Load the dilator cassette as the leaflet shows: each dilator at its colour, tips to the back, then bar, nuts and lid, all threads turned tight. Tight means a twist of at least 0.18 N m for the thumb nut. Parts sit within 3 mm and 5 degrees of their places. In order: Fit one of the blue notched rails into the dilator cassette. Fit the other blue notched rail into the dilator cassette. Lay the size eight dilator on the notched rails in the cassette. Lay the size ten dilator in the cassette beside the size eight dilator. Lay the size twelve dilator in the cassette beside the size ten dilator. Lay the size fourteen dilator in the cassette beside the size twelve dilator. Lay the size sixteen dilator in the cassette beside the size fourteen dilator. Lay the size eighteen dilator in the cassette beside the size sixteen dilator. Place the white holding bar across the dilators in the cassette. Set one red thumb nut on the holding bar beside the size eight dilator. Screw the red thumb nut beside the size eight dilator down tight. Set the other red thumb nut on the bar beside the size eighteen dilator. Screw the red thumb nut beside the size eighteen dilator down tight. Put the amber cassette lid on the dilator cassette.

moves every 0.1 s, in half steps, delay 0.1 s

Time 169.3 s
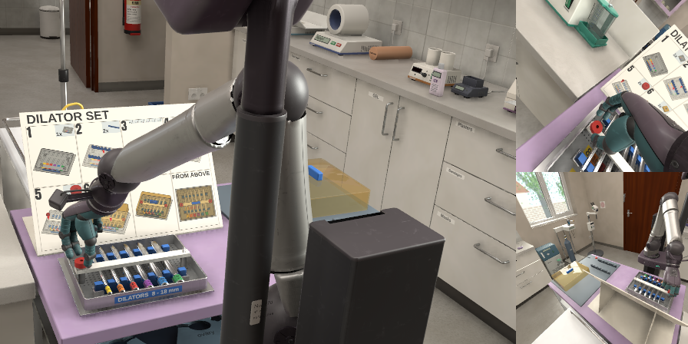C521 R428652519501600500424500566034t515522624i524572626m506572625r490540566l479539560e509551458

R501498497500438500500
R498498497500436500500
R499500496500428500500
R502500499499416503500
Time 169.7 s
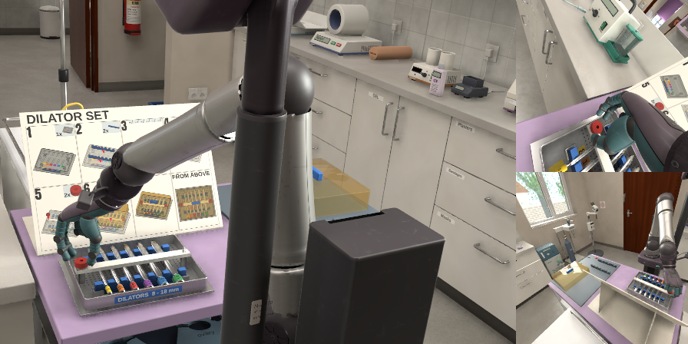C521 R428653518501600500406501533034t515522624i524572626m506572625r490540566l479539560e510551465

R507500500499400503500
R508500502499384503500e462520570
R511504502500372500500
R509504503500366500500
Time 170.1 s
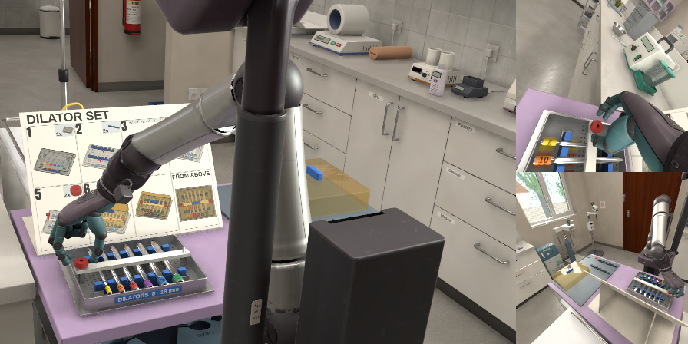C521 R428653518500600501405500470034t515522624i524572626m506572625r490540566l479539560e505554476

R508506502499362498500
R506504501499362498500
R503504501499362498500
R503502501499362498500
